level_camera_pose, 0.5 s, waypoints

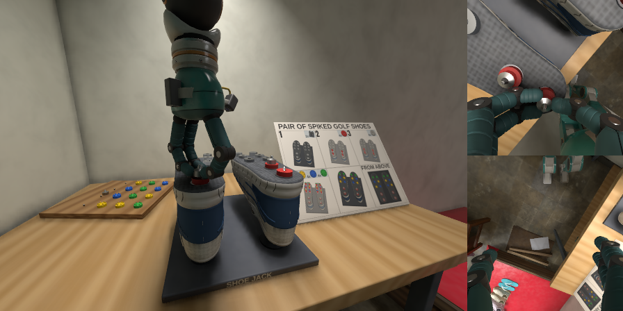R 325 -90 12, 0 100 0, -69 0 72, 126, tips 0 -75 146, 12 74 147, -12 74 147. L -51 78 229, 0 100 0, 73 0 -68, 9, tips 0 15 129, 12 -11 130, -12 -10 130. Base. Head 46 11. Camera 256, 0 19 98, 100 0 0
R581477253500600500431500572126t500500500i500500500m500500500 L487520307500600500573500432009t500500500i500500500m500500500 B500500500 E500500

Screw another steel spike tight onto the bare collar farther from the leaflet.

L487517308500600500598500481017t500504500i500495499m500495499
